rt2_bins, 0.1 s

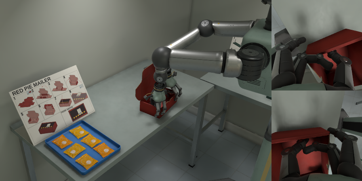R 528 -79 47, -23 -16 -96, -97 0 24, 0, tips 0 -32 145, 23 38 146, 0 -22 103, -23 31 147. L 536 114 47, 6 0 -100, 88 -48 5, 0, tips 0 32 146, 23 -38 146, 0 21 89, -23 -33 147. Base. Camera -124 1383 1051, 46 -72 -52, -84 -55 2

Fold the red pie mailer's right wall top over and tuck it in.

0 128 126 128 128 128 128 255 128 128 128 128 128 128 128 128 128 128 128 128 128 128 128 128 128 128 254 128 128 128 128 128 128 128 128 128 128 128 128 128 128 128
